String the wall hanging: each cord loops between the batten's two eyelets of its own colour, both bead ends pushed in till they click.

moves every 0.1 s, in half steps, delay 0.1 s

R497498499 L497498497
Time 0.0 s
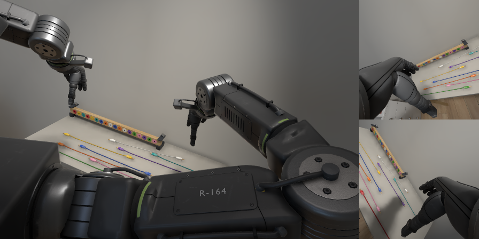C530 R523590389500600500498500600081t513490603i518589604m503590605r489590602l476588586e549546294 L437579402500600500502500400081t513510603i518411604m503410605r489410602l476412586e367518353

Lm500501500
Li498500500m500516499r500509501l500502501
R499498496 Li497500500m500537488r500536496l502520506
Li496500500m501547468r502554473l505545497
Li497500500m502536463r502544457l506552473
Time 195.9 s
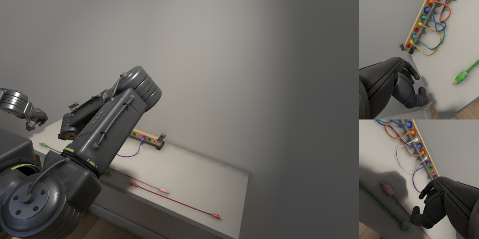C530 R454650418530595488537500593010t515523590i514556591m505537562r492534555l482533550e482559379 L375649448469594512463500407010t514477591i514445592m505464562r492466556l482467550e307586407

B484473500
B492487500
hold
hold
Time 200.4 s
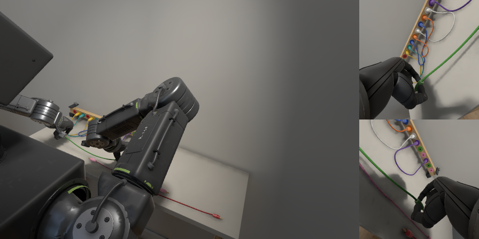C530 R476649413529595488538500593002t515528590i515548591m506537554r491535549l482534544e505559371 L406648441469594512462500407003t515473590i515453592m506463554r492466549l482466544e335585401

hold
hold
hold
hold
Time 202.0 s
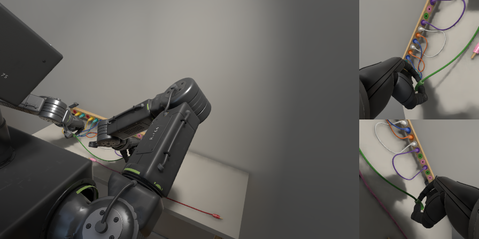C530 R478647418532595497516498599002t514528590i515548591m506537555r491535549l482534544e513558369 L416647442474595518444500417003t514474591i516454591m506463555r491465549l482466544e342584403

R520480546508430504500t501504499m500501499r500501499 L600478513497568497500t501495498i501504497m500500499r500500499
R521478548510428503500t501505498i501494497l500501499 L600478513496568495500t501494498i501505497r500499499l500499499
R521480548508428504500t501506498i501493497r500501498 L600480513496568495500i501506496m500500498r500499498e552476528
R519486548508428506500t501507497m500500499e556522467 L596482515496568495500t501493498
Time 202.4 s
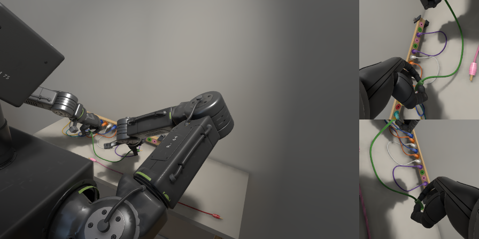C530 R481643426529595513476494597002t515528590i515548591m506538554r491536548l482535544e526562364 L433644445483596524417499445002t515473590i516454591m506462554r491464548l482465544e348582407

R518494551506430506500i501493496e535514479 L588486515495568498500t501493497i501507495l500500499
R519506555505430507500e503498497 L581492518495568498500t501492497i501508495
R519516559505432507500e459476521 L567500521497566497500
R515522567509436507500e429478540 L550508522497562497500
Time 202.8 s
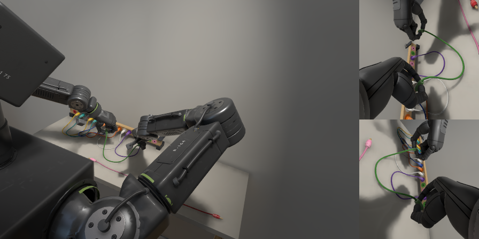C530 R484644436518595524439492579002t515528590i515547591m506538553r491536547l482535543e532563360 L448642448493597525402498482002t515473590i516454591m506463553r491464547l481465543e359578412

R511528568510440509500e440514547 L536516523497556497500
R512536559505444507500e465556544 L528522526497554497500
R515544548499446504500e486588539 L526528531497550499500
R517540541499456503500e490590531 L523528530497544499500
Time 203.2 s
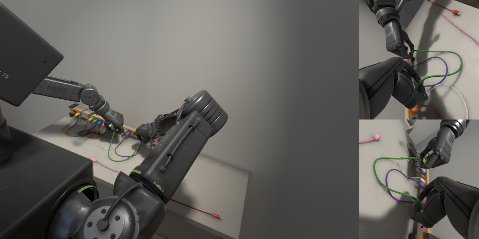C530 R485649448503595532416485553002t515528590i515547591m506538553r491536547l482535543e523563366 L455645453503597523401499514002t515473590i516454591m506463553r491464547l481465543e366583415

R514532533499464503500e489584523 L520524527499534498500
R509520518e491560518 L512516517499522498500
R505508507500490500500
Rt500506498i501494497 Lt500494498i501507496
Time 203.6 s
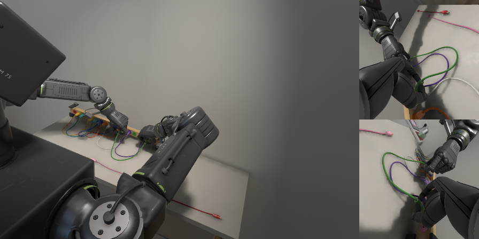C530 R487654453496595531408484536002t515528590i515547591m506538553r491536547l482535543e521576371 L458649457508598521405500533002t515473590i516454591m506463553r491464547l481465543e373590417

Rt500503499i501496498 Lt500496499i501505498
Ri501497498 Lt500497499i501504498r500500501l501500501
Rm500500501r500500501l501499501 Lm500500501
Rt500503499m500500502 Lm500500502
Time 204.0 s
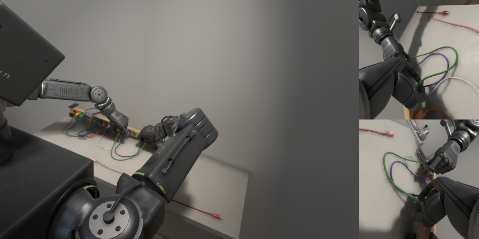C530 R487654453496595531408485535002t515528590i516548591m506538553r491536547l482535543e521577371 L458649458508597521406500533002t515473591i516453592m506463553r491464548l482465543e374591417

Lr500501501l500501501
R499498496
hold
hold
R499498498
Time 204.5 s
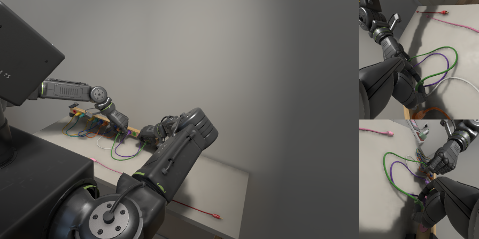C530 R487654453496595531408485535002t514528590i516548591m506538555r491536548l482534544e521577371 L458649458508597521406500533002t515473591i516453592m506463555r492465549l482466544e374591417

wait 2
R500498500
R501500502
R501500504501502502500e499518504
R504500505e503520501
R504498505e503520501
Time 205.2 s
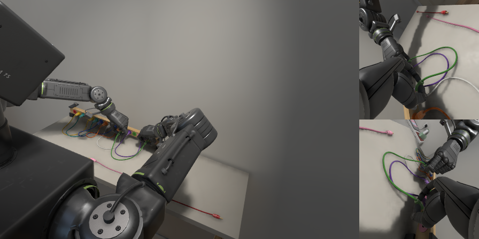C530 R487654454496595531408484535002t514528590i516548591m506538555r491536548l482534544e521578371 L458649458508597521406500533002t515473591i516453592m506463555r492465549l482466544e374591417

R504498505500500500500e499518503
R503498503
hold
hold
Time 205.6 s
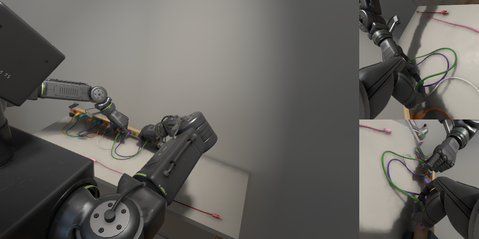C530 R488654455496595531408484536002t515528590i516548591m506538555r491536548l482534544e522580371 L458649458508597521406500533002t515473591i516453592m506463555r492465549l482466544e374591417

hold
R501500502t501506498i501495498r500499501l500500501
R501500504t501509496i501492496
R502500506t501510495i501491495m500500499r500500499l500501499e494518506
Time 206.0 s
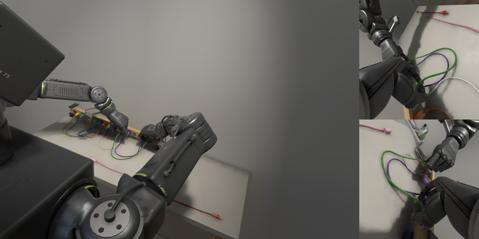C530 R488654456496595531408484536002t515528590i516547591m506538555r492535549l482534545e522580371 L458649458508597521406500533002t515473591i516453592m506463555r492465549l482466544e374591417

R505500507t501512494i501489493m500500498e497520503
R505502507t502514493i503487492e498524505
R505502507t502516491i503485490r500501499e496518501
R505502507t501518490i502484489e496522506
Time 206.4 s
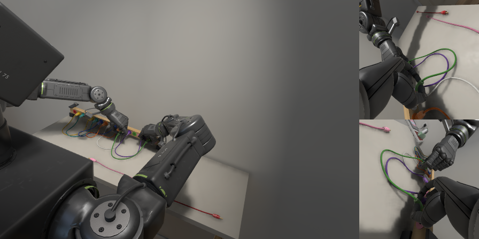C530 R488654457495595531408484536001t516529590i517547591m506538553r492535548l482535543e521582371 L458649457508597521406500533002t515473591i516453592m506463555r492465549l482466544e374591417

R505502509t502519488i504483487
R507500508500502500500i504483487
hold
Rr500500499
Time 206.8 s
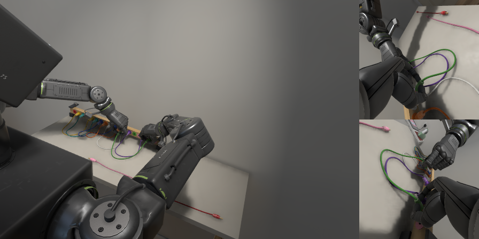C530 R488654457495595531408484535001t516529590i516547591m506537553r492536547l482535543e521584372 L458649457508597521406500533002t515473591i516453592m506463555r492465549l482466544e374591417

hold
hold
R504502501t500510495i502490494
R503502497t500499500i500499500r500500501
Ri500501500
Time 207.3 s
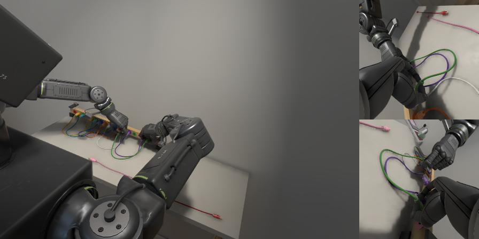C530 R488654457495595531408484536001t516529590i516547591m506537553r492536547l482535543e521584372 L458649457508597521406500533002t515473591i516453592m506463555r492465549l482466544e374591417

R502502495t500498500i500502500
R500500494506502494500t500498500i500502500e514504493
R497500491512502487500t500497500i500503500
R492498484517502481500
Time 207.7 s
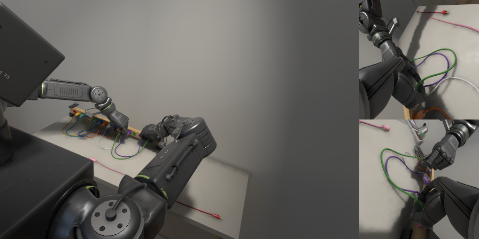C530 R488655457496595532408484536004t516527590i515549591m506537553r492536548l482535543e523584371 L458649458508597521406500533002t515473591i516453592m506463555r492465549l482466544e374591417

R488498477518502479500t500499500r500500499
R486496473519502476500t500501500i500502500
R489496476519502476500t498502501i499499501m500499509r500498508l500498507
R494496483513502483500t498504501i500496501
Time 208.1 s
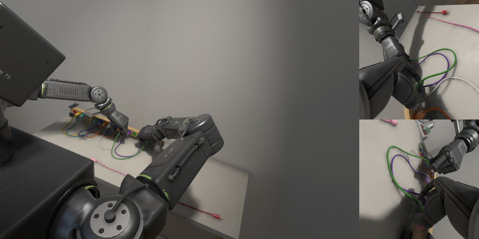C530 R487655454507591541407491536007t516525590i516552591m506537553r492536547l482535543e526579369 L458649458508597521406500533002t515473591i516453592m506463555r492465549l482466544e374591417

Rt498504500
Rt500504500i501495500
R500498500t500503500i501495500
Rt500503500i500495499
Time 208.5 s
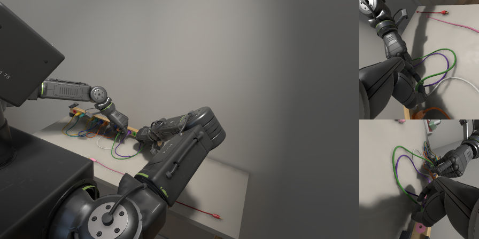C530 R487654453515587546407496537000t514529590i516548592m506536562r492534555l482533550e525574368 L458649458508597521406500533002t515473591i516453592m506463555r492465549l482466544e374591417

Rt500503500i500495499
R503500503t500504500i501495499
R505500509t500504500
R507500514t500505500i501495498
